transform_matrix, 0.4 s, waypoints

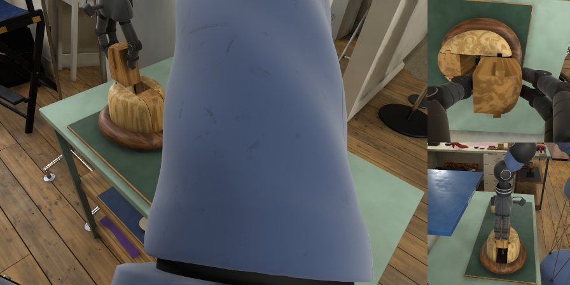R 720 378 224, 0 0 -100, 27 96 0, 61, tips 0 -42 176, 15 41 178, -15 41 178. Camera 127 -187 626, 68 30 -67, 46 -89 6
matrix: -0.964 0.268 0.002 0.720 0.268 0.964 -0.003 0.378 -0.002 -0.002 -1.000 0.224; gripper: 0.061; thumb: 0.000 -0.042 0.176; index: 0.015 0.041 0.178; middle: -0.015 0.041 0.178

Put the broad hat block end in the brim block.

matrix: -0.961 0.277 0.002 0.720 0.277 0.961 0.004 0.378 -0.001 0.005 -1.000 0.169; gripper: 0.046; thumb: 0.000 -0.018 0.171; index: 0.015 0.022 0.174; middle: -0.015 0.022 0.174
